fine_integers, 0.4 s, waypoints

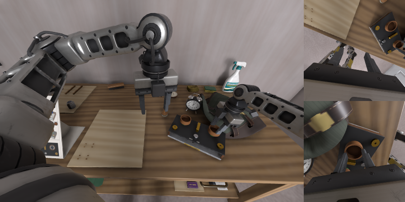R 563 -61 891, -7 15 -99, -86 -51 -1, 43. L 341 165 1086, 1 0 -100, 64 -76 1, 64. Base. Head 30 38. Camera 111 43 1318, 68 40 -61, 50 -87 0
56291,-6061,89096,-26401,15046,2115,4295,34120,16547,108581,29458,10758,74,6353,0,0,0,5250,6625

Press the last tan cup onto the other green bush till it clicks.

56259,-5976,87691,-26411,15034,2248,4281,34404,16564,108486,29469,10763,16,6353,-10,14,4,5230,6626
